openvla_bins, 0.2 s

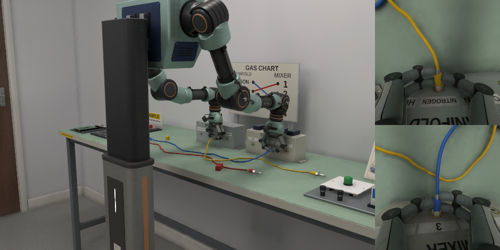R 375 120 1765, -8 96 28, -75 -24 62, 7, tips 0 -14 128, 12 10 130, -12 10 130. L 142 76 2018, 2 98 18, -59 -14 80, 7, tips 0 14 128, 12 -10 130, -12 -10 130. Base. Camera 478, -1 -98 -18

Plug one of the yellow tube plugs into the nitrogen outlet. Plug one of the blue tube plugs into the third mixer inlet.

129 128 129 128 128 128 0 128 128 128 128 128 128 128 128 128 128 128 128 128 128 128 0 128 128 128 128 129 128 128 128 128 128 128 128
